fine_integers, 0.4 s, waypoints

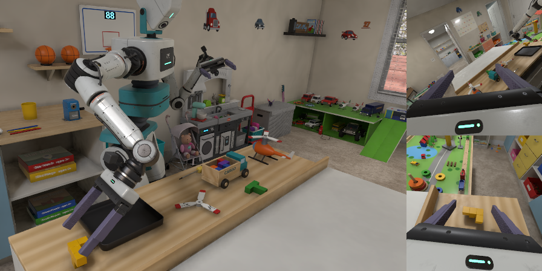R 167 -805 84, -48 -57 -67, -77 64 0, 108. L 378 172 373, 48 -87 -11, -84 -42 -33, 128. Base. Camera 547 -1340 574, -15 93 -34, 98 18 6
16682,-80492,8415,9955,-21260,4413,10818,37844,17247,37279,15590,-13189,17061,12800,0,0,0

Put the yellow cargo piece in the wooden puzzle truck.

16699,-80514,6000,9860,-21293,4367,8218,37854,17234,37276,15591,-13187,17059,12800,1,1,3
